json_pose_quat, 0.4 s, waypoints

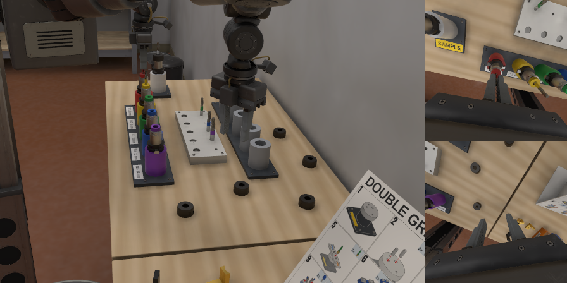R 380 -362 261, 0 0 -100, 49 -87 0, 43. L 373 311 182, 0 0 -100, -20 -98 0, 4. Base. Camera -64 -1193 738, 38 80 -47, 92 -40 6
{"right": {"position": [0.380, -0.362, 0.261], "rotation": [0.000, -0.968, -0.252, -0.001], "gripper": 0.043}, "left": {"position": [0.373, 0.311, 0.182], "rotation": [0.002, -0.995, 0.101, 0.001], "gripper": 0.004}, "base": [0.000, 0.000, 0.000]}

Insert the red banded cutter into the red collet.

{"left": {"position": [0.373, 0.311, 0.180], "gripper": 0.020}}
